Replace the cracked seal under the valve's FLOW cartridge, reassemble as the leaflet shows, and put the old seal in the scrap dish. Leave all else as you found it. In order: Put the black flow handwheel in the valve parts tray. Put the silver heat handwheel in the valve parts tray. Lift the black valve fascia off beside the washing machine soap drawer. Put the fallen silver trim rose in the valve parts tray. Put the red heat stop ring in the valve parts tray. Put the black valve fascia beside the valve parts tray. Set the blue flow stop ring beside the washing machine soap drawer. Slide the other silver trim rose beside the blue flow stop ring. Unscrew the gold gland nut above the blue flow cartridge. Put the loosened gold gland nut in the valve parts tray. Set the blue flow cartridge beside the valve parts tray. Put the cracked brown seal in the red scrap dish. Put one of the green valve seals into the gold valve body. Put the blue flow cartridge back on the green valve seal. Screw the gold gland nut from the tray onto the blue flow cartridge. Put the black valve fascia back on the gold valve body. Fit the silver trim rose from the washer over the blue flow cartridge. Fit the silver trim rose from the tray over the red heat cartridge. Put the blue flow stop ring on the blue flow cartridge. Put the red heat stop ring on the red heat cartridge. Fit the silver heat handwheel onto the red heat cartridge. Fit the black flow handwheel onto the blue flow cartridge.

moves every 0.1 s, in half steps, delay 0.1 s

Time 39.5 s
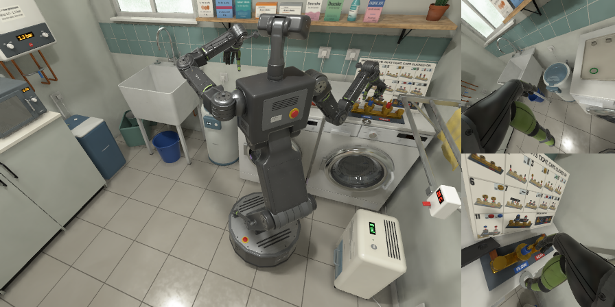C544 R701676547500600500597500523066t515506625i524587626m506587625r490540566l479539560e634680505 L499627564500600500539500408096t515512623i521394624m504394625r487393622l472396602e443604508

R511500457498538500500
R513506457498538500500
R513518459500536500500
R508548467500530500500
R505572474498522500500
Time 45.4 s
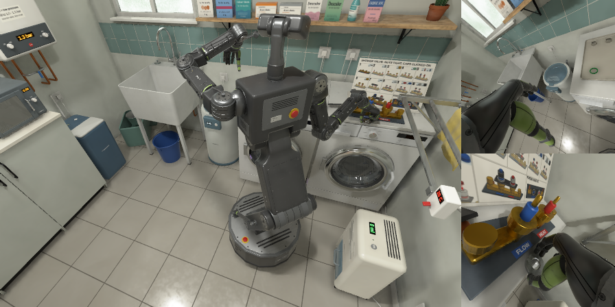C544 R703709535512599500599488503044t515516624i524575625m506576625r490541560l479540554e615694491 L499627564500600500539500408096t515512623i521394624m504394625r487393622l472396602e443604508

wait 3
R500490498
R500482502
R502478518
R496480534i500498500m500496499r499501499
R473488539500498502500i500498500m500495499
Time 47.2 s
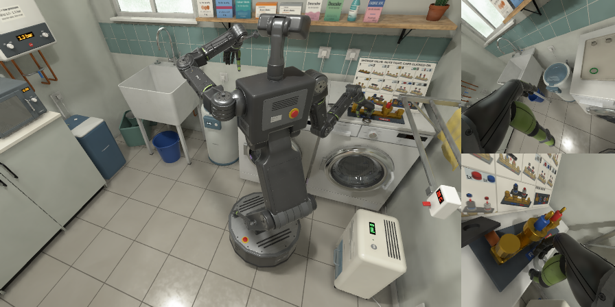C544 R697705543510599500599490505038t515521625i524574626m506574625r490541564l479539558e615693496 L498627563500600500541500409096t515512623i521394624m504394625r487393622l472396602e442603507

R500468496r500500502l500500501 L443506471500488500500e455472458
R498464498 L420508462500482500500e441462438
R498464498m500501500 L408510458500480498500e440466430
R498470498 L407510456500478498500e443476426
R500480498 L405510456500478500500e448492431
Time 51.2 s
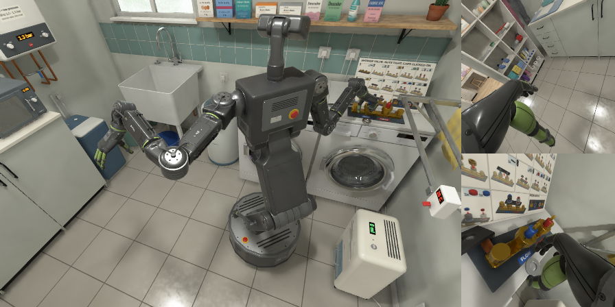C544 R697695543510599500599490505054t515513625i523581625m506581626r490541566l478539559e619691499 L373655410500600501583500556096t515512623i521394624m504394625r487393622l472396602e447629374

L495504473498492500500
hold
L500498502
hold
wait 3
R501502506 L500498504
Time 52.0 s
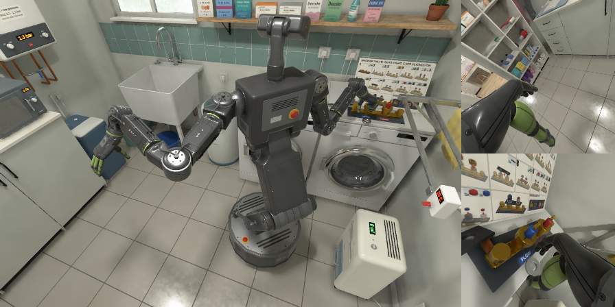C544 R697696543510599500599490505054t515513625i523581625m506581626r490541566l478539559e619691499 L372656405500600500580500560096t515512623i521394624m504394625r487393622l472396602e450629373

hold
hold
L500498504
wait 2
B502502495
B507507485
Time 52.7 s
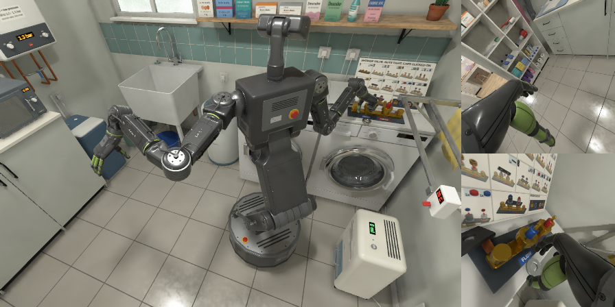C544 R697696543510599500599490505054t515513625i523581625m506581626r490541566l478539559e619691499 L372656405500600500580500560096t515512623i521394624m504394625r487393622l472396602e449629373

L498500504 B513513473
B519518462
B524522451
B528525443
B532528435
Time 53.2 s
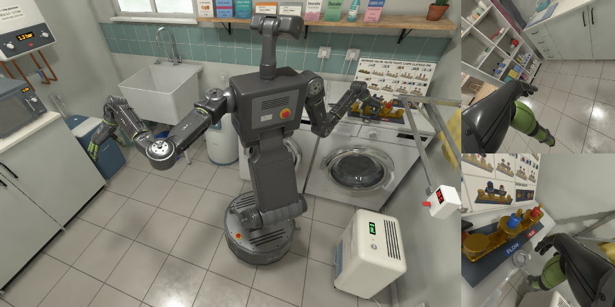C544 R697696529510599499599490494054t515513625i523581625m506581626r490541566l478539559e613691494 L357656429500600500586500551096t515512623i521394624m504394625r487393622l472396602e430629389

B535531430
B537532427
B538533425
B538533423
B538533424
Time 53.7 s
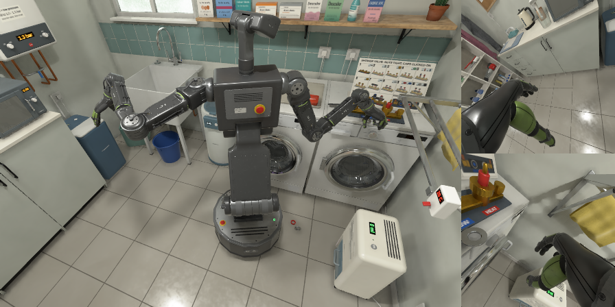C544 R688696497510599496594490467054t515513625i523581625m506581626r490541566l478539559e599691486 L334656492500600500597500526096t515512623i521394624m504394625r487393622l472396602e394629433

B536531428
B533529434
B529526441
B524522450
B519518460
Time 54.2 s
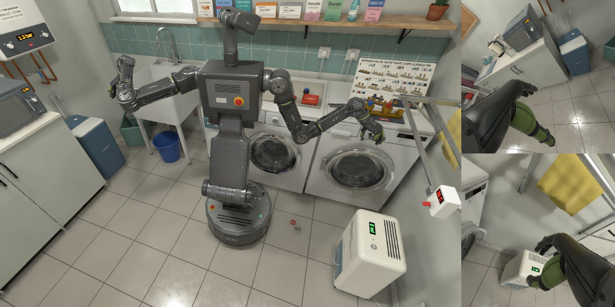C544 R670696468508599494581489442054t515513625i523581625m506581626r490541566l478539559e580691482 L329657563500600500600500497096t515512623i521394624m504394625r487393622l472396602e370629492

B515514469
B509509481
B504503492
hold
hold
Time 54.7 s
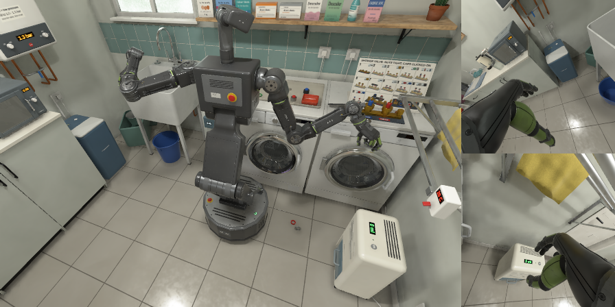C544 R664696460508599493576489436054t515513625i523581625m506581626r490541566l478539559e576691481 L332657583500600500599500489096t515512623i521394624m504394625r487393622l472396602e367629505

hold
hold
hold
hold
hold
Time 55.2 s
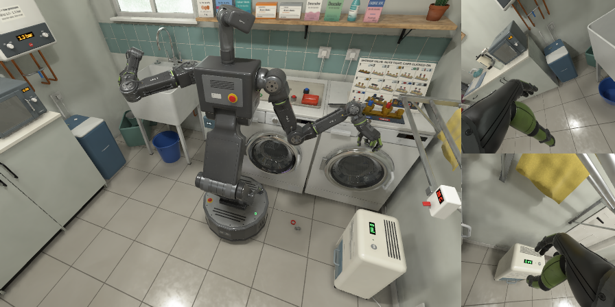C544 R664696460508599493576490436054t515513625i523581625m506581626r490541566l478539559e576691481 L332656582500600500599500489096t515512623i521394624m504394625r487393622l472396602e367629505

hold
R496520503
R489544509
R484570514
R480586516
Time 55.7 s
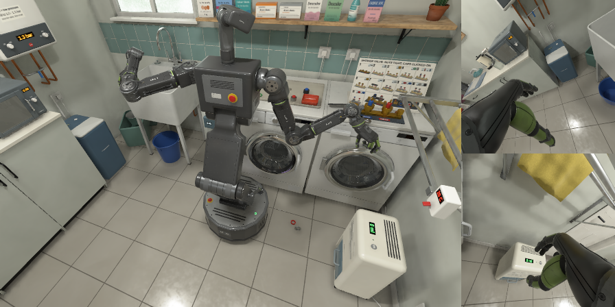C544 R663701460508599493576490436054t515513625i523581625m506581626r490541566l478539559e573693482 L332656582500600500599500489096t515512623i521394624m504394625r487393622l472396602e367629505

R474594517
R471598519500498500500
R469598518500496500500
R467598518500496500500
R466594518502496502500
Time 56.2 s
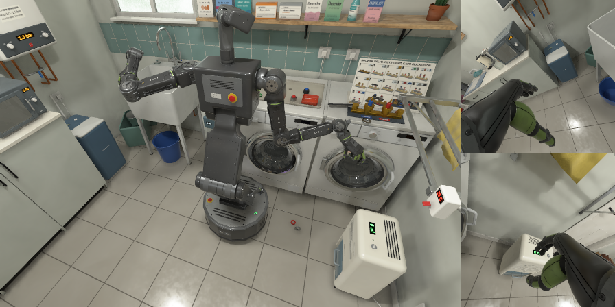C544 R656727464507599493577490437054t515513625i523581625m506581626r490541566l478539559e558698487 L332656582500600500599500489096t515512623i521394624m504394625r487393622l472396602e367629505

R463594520502494502500e454504500
R461594519500492500500
R457592519502492502500e457500487
R455590521502490502500e462496463
R453588520502488502500e469492446
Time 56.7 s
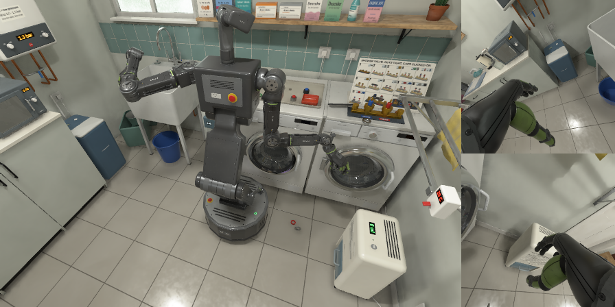C544 R645753469506600495581492442054t515513625i523581625m506581626r490541566l478539559e545699487 L332656582500600500599500489096t515512623i521394624m504394625r487393622l472396602e367629505

R449588522504488502500e475490442
R445586521503486504500e483488445
R443582521503484504500e487490462
R441580523503484504500e489492476
R441574523503482504500e490494485
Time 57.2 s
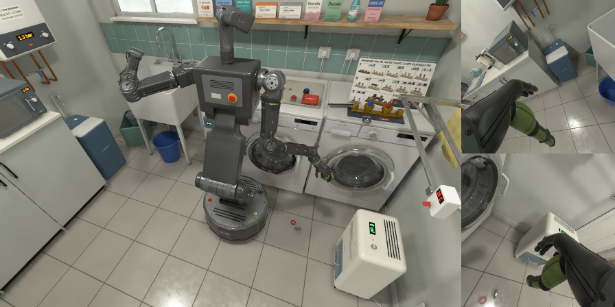C544 R630777475503600497588496452054t515513625i523581625m506581626r490541566l478539559e539696473 L332656582500600500599500489096t515512623i521394624m504394625r487393622l472396602e367629505

R443568521503482504500e494496487
R456552517503486504500e499496490
R470534510502490502500e501498494
R485516506
R496506503
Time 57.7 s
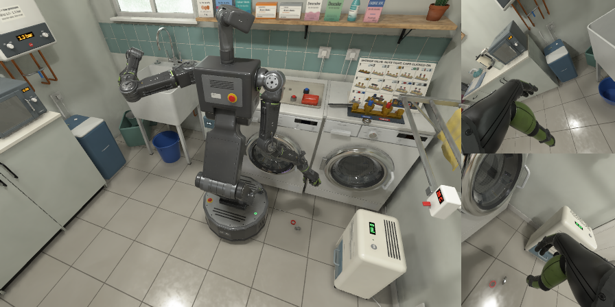C544 R616793479500600500594500465054t515513625i523581625m506581626r490541566l478539559e538695471 L332656582500600500599500489096t515512623i521394624m504394625r487393622l472396602e367629505

hold
hold
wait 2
R502502500
R502506500e500506498 L502504502e500506500
R502512500e500512496 L504510502e500514500
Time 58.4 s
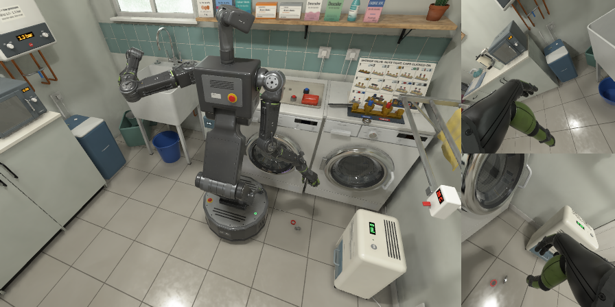C544 R616795479500600500594500465054t515513625i523581625m506581626r490541566l478539559e538696471 L332656582500600500599500489096t515512623i521394624m504394625r487393622l472396602e367629505

R502518500e498520498 L504516500e500520500
R502524500e498526500 L502522500e500526498
R502532502e498532500 L502530500e500532500
R500536500e498536498 L502534502e500538500
R502542500e500540500 L504540502e500540498
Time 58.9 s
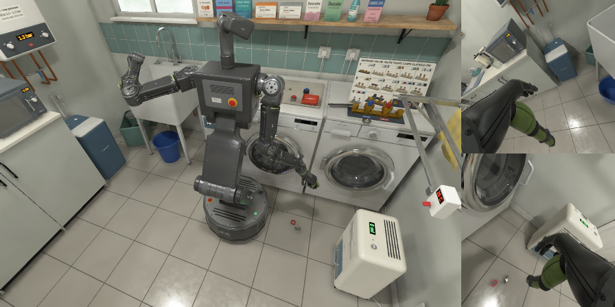C544 R616801480500600500594500465054t515513625i523581625m506581626r490541566l478539559e538702471 L332664582500600500599500489096t515512623i521394624m504394625r487393622l472396602e367635505

R502548500e503542504 L504546502e500542498
R502552502e505544507 L504548500e502544496
R500548500e502542502 L502544500e500544496
R502540500e498540498 L502538502e500542498
R500540500e498542500 L502540502e500542498
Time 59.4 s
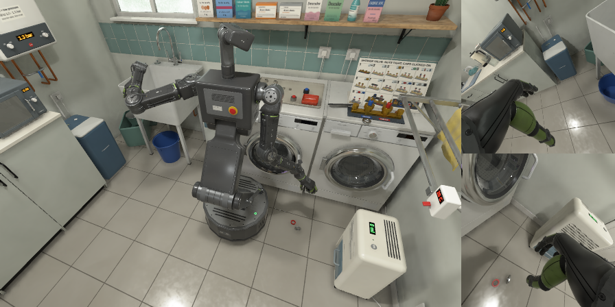C544 R616814479500600500594500465054t515513625i523581625m506581626r490541566l478539559e539713472 L332677582500600500599500489096t515512623i521394624m504394625r487393622l472396602e367646505

R500540500e498540500 L502538502e500542498
R500540500e498540498 L502534500e500540498
R502540500e498540498 L504536500e500540498
R502542500e500542500 L504540500e500542498
R502542502e500542500 L502542502e500542498
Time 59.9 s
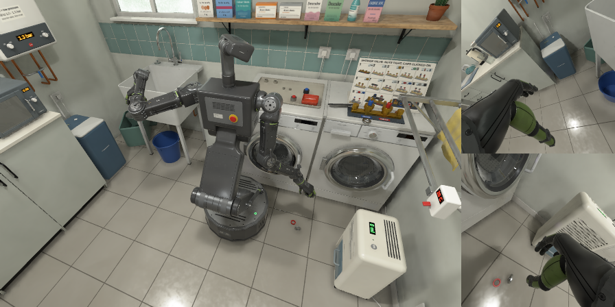C544 R616826479500600500594500465054t515513625i523581625m506581626r490541566l478539559e539725472 L332688582500600500599500489096t515512623i521394624m504394625r487393622l472396602e367658505

R502540502e498540498 L502538502e500542498
R502542500e500542500 L504538502e500542498
R500542500e498540500 L504538500e500542498
R500538500e498540498 L502536500e500542498
R500538500e498538498 L502536500e500540498
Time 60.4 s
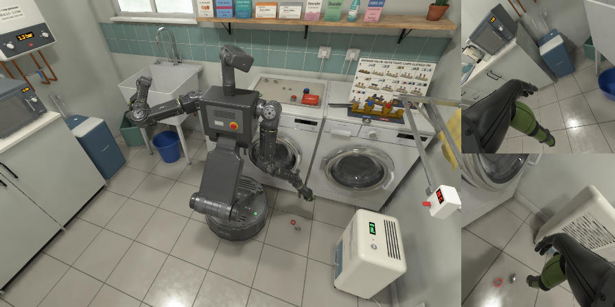C544 R616837480500600500594500465054t515513625i523581625m506581626r490541566l478539559e539736472 L332699582500600500599500489096t515512623i521394624m504394625r487393622l472396602e367669505

R500538500e498538498 L502536502e500540498
R502538502e498538498 L502536502e500538498
R502542500e500540500 L502538502e500540498
R502542500e500540500 L504538500e500542498
R502540500e498540498 L504538500e500542498
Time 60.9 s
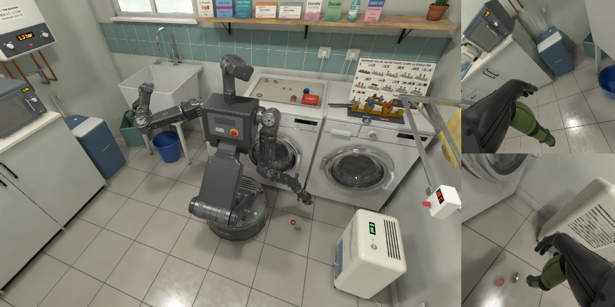C544 R616848479500600500594500465054t515513625i523581625m506581626r490541566l478539559e539747472 L332710582500600500599500489096t515512623i521394624m504394625r487393622l472396602e367680505

R500540500e498540500 L502540500e500542498
R500540500e498540500 L502538502e500540498
R500538500e498540498 L502534502e500540498
R502542500e500540498 L502538500e500542498
R500544500e500540500 L502540500e500542496
